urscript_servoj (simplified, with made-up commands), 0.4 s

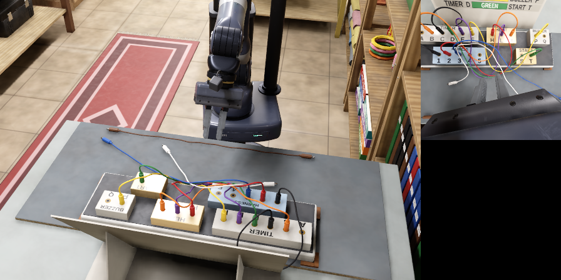R joints 7 20 69 -6 66 -11, 580 -86 302, 40 -15 -90, 5 -98 18, 22. Torso joints 296. Base. Camera 1468 -109 1022, -77 2 -64, 2 100 1
servoj([0.1231, 0.3518, 1.2022, -0.1053, 1.1596, -0.1855])
rq_move(205)
set_torso([0.296])
set_base([0.000, 0.000, 0.0000])

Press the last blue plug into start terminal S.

servoj([0.2834, 0.4792, 0.9859, -0.2129, 1.5512, -0.6628])
set_base([0.000, 0.000, -0.0001])
